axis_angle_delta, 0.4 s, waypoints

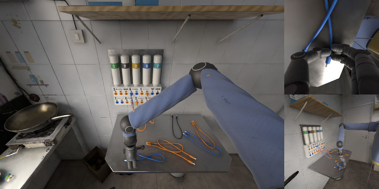R 513 126 4, 0 0 -100, -96 -28 0, 0, tips 0 -13 159, 15 9 160, -15 9 159. Base. Head 7 31. Camera 146 9 771, 85 11 -51, 13 -99 0

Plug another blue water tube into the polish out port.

position: -0.1 0.2 -0.2; rotation: -0.93 0.15 -0.35 0.2; gripper: 4.2; thumb: 0.0 -2.3 0.4; index: 0.0 2.6 0.4; middle: 0.0 2.2 0.4
base: 0.0 0.0 0.0
head: -0.1 0.1
